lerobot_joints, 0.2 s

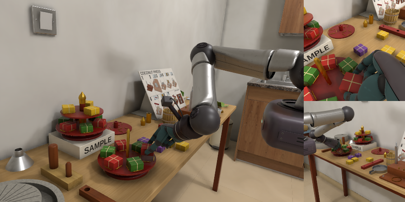R joints 12 87 60 122 39 -103 13, 463 189 77, 57 31 -76, 48 -88 0, 23, tips 14 19 124, 14 70 125, 7 45 63, -10 43 56, -22 42 51. Torso joints 730. Base. Camera 136 725 395, 50 -83 -25, -84 -53 7
{"j1.pos": 11.7, "j2.pos": 87.4, "j3.pos": 60.4, "j4.pos": 122.1, "j5.pos": 39.5, "j6.pos": -102.9, "j7.pos": 12.6, "grip.pos": 24, "thumb_x.pos": 14.4, "thumb_y.pos": 19.4, "thumb_z.pos": 124.3, "index_x.pos": 14.3, "index_y.pos": 70.1, "index_z.pos": 125.2, "middle_x.pos": 6.7, "middle_y.pos": 44.7, "middle_z.pos": 62.9, "ring_x.pos": -9.8, "ring_y.pos": 43.4, "ring_z.pos": 55.5, "little_x.pos": -21.8, "little_y.pos": 42.2, "little_z.pos": 50.8, "t1.pos": 729.7, "forward.pos": 0.0, "left.pos": 0.0, "turn_left.pos": 0.0}

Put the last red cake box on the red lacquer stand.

{"j1.pos": 10.7, "j2.pos": 87.1, "j3.pos": 57.9, "j4.pos": 121.3, "j5.pos": 39.3, "j6.pos": -101.3, "j7.pos": 14.5, "grip.pos": 8, "thumb_x.pos": 15.1, "thumb_y.pos": 32.3, "thumb_z.pos": 122.3, "index_x.pos": 16.1, "index_y.pos": 57.5, "index_z.pos": 122.5, "middle_x.pos": 6.8, "middle_y.pos": 44.7, "middle_z.pos": 62.9, "ring_x.pos": -9.9, "ring_y.pos": 43.7, "ring_z.pos": 55.3, "little_x.pos": -21.5, "little_y.pos": 42.2, "little_z.pos": 50.8, "t1.pos": 728.7, "forward.pos": -0.1, "left.pos": 0.1, "turn_left.pos": 0.0}
